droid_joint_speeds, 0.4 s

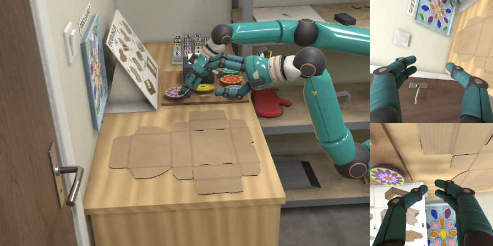R joints 121 52 -75 45 81 -64 -67, 824 -263 90, 56 1 -83, 1 100 1, 13, tips 0 -16 146, 12 15 146, -12 15 146. L joints 99 19 17 93 20 -88 11, 746 152 310, 89 -35 -29, -37 -19 -91, 60, tips 0 39 146, 12 -38 146, -12 -38 146. Torso joints 314. Base. Camera 820 1253 801, 0 -88 -48, -100 2 -4

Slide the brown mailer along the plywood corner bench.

[0.01, 0.00, 0.00, 0.00, 0.00, 0.00, 0.00, 0.89, 0.000, 0.000, 0.000, 0.000, 0.000, 0.000, 0.000, 0.000, 0.000, 0.05, 0.48, -0.83, -0.42, 0.84, 0.55, -0.63, 0.52, 0.000, 0.000, 0.000, 0.000, 0.000, 0.000, 0.000, 0.000, 0.000, -0.002, 0.000, 0.000, 0.000]
